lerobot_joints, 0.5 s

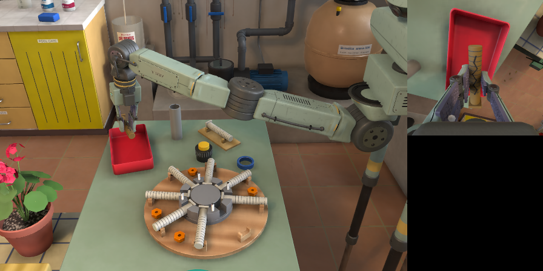R joints -8 106 92 32 82 97 38, 933 -101 112, 10 -1 -99, 88 47 9, 20. Torso joints 608. Base. Camera 626 929 775, 5 -83 -56, -100 -4 -2
{"j1.pos": -8.3, "j2.pos": 105.8, "j3.pos": 91.9, "j4.pos": 31.8, "j5.pos": 81.6, "j6.pos": 96.6, "j7.pos": 38.1, "grip.pos": 17, "t1.pos": 607.7, "forward.pos": 0.0, "left.pos": 0.0, "turn_left.pos": 0.0}

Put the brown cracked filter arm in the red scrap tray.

{"j1.pos": -12.9, "j2.pos": 101.7, "j3.pos": 92.6, "j4.pos": 41.4, "j5.pos": 82.4, "j6.pos": 91.5, "j7.pos": 33.4, "grip.pos": 12, "t1.pos": 607.7, "forward.pos": 0.0, "left.pos": 0.0, "turn_left.pos": 0.0}
